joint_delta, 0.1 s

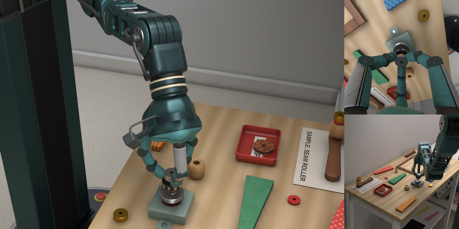R joints 33 21 80 -6 -61 -170, 485 -278 89, 1 0 -100, -74 67 0, 21, tips 0 -19 152, 16 9 152, -16 9 152. Torso joints 834. Base. Camera 853 -910 707, -42 72 -56, 86 51 0

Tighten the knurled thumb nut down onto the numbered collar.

R500499504500498500484t500528483i467480474m533480474 B500500500
